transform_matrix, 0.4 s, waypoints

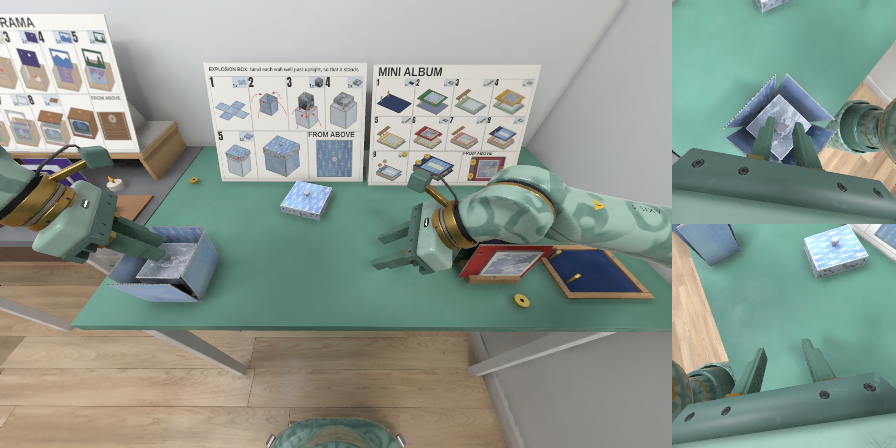R 429 -88 918, 21 61 -76, 94 -33 0, 50. L 415 309 950, 16 -40 -90, -87 -49 6, 26. Base. Head 0 49. Camera 191 0 1263, 66 0 -75, 0 -100 0
right matrix: 0.251 0.944 0.214 0.429 0.721 -0.330 0.610 -0.088 0.646 0.002 -0.763 0.918; gripper: 0.050
left matrix: 0.469 -0.868 0.164 0.415 -0.771 -0.493 -0.404 0.309 0.432 0.063 -0.900 0.950; gripper: 0.026
base: 0.000 0.000 0.000
head: -0.002 0.849

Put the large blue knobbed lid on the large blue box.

right matrix: 0.338 0.904 0.262 0.478 0.705 -0.428 0.566 -0.052 0.624 -0.006 -0.782 0.932
left matrix: 0.483 -0.849 0.217 0.398 -0.738 -0.527 -0.422 0.329 0.472 0.044 -0.880 0.991
head: -0.005 0.849
